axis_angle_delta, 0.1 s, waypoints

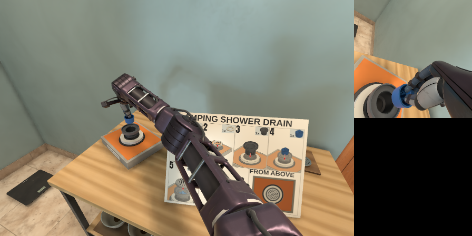R 715 -304 168, 4 -16 -99, 97 -23 8, 2, tips 11 32 104, 19 45 105, 4 48 105, -8 36 47, -18 35 43. Base. Head -41 31. Camera 120 -61 524, 64 -56 -52, -66 -75 0

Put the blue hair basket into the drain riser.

position: 0.0 0.5 -2.1; rotation: -0.46 0.55 -0.69 2.7; gripper: 0.0; thumb: 0.1 1.5 -0.6; index: -0.1 -0.6 -0.2; middle: 0.0 -0.9 -0.5; ring: 0.0 -0.1 0.0; little: 0.1 -0.1 0.1
base: 0.1 0.0 0.0
head: -0.6 0.0
